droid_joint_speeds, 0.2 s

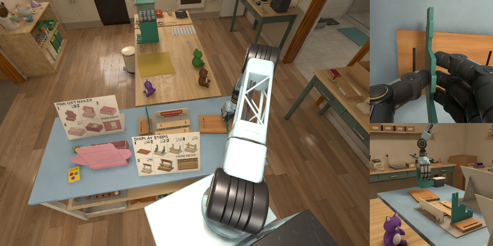R joints 43 75 2 76 6 32 -113, 625 -484 145, 2 9 -100, 43 90 9, 0, tips 0 -13 175, 30 10 178, 0 10 178, -30 10 178. Torso joints 872. Camera 6 170 1214, 53 -26 -81, -43 -90 0

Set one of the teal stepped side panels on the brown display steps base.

[0.01, 0.05, -0.02, -0.07, 0.01, 0.01, 0.02, 1.00, 0.000, 0.000, 0.000, 0.000, 0.000, 0.000, 0.000, 0.000, 0.000, 0.000, 0.000, 0.000, 0.002]
